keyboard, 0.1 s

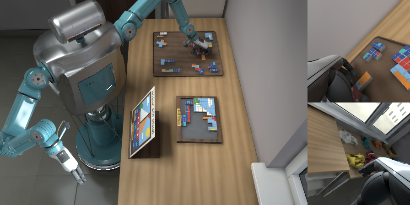R -332 1069 428, 0 100 0, 65 0 -76, 96, tips 15 -12 123, 21 106 124, 4 106 125. L 276 1268 1256, 0 100 0, -100 0 8, 32, tips 16 -14 108, 16 -79 109, 6 -44 74. Base. Camera 1299, -1 82 58, 100 2 0

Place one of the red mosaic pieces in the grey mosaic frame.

L> d1 f2 w6 q2
